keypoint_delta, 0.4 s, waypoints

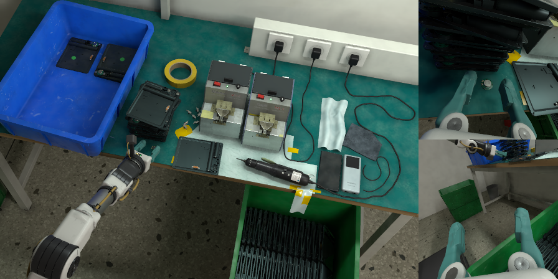R 203 1344 326, -73 7 67, 67 -4 74, 72. L -123 1288 778, 36 41 84, 92 0 -40, 34. Camera 1328, 4 84 53, 100 -5 0

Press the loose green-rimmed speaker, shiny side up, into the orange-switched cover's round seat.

R500500500500501500500501500 L501501503492500503507500496
